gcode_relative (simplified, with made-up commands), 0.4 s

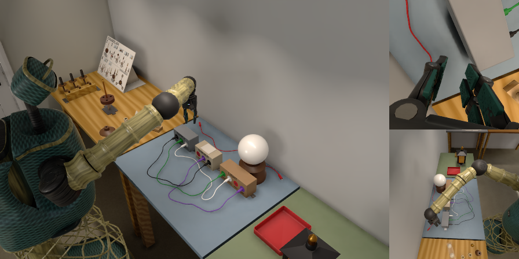R 799 237 117, -1 0 -100, -88 47 1, 34. Camera 212 -1362 1335, 28 74 -61, 92 -39 -6

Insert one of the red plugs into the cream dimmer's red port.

G91 G1 X58.2 Y35.9 Z-39.8 A-0.1 B0.2 C9.1 S34.4
